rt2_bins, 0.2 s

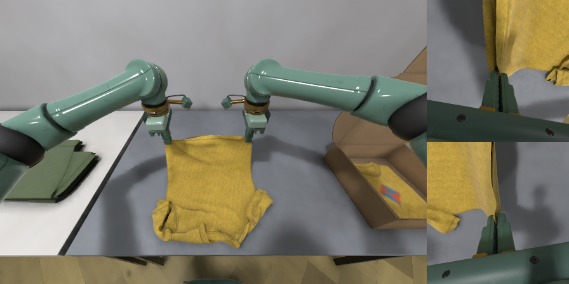R 547 -123 149, 3 -1 -100, 100 1 3, 3. L 533 156 153, 4 -1 -100, -100 -6 -4, 2. Base. Head 0 45. Camera 181 0 496, 71 0 -71, 0 -100 0

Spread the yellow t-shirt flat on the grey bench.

0 116 127 143 128 126 128 253 117 127 143 128 125 127 255 128 128 128 128 128
